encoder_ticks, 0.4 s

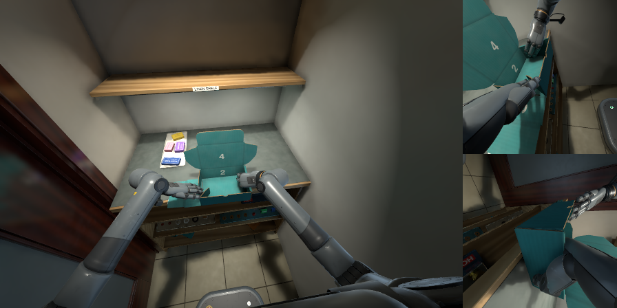R joints 5 23 -22 101 40 -48 -88, 588 -148 877, 72 -9 -69, 0 99 -13, 4, tips 16 38 122, 25 58 124, 6 57 123, -13 56 120. L joints 9 28 -21 108 49 -83 -20, 476 156 895, -23 4 -97, -56 81 17, 28, tips 58 -103 74, 33 -142 97, 6 -152 102, -22 -144 97. Torso joints 766. Base. Camera 127 -10 1524, 71 -9 -70, -13 -99 0
2106,2308,1793,3202,2501,1502,1050,4,16,38,122,25,58,124,6,57,123,-13,56,120,2149,2368,1813,3282,2605,1107,1818,28,58,-103,74,33,-142,97,6,-152,102,-22,-144,97,766,0,0,2048

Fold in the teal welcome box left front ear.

2108,2307,1788,3181,2510,1516,1034,0,21,66,109,24,41,117,6,52,121,-14,55,119,2229,2363,1765,3221,2678,1055,1720,28,58,-103,74,33,-144,96,6,-153,102,-22,-144,97,765,0,0,2048
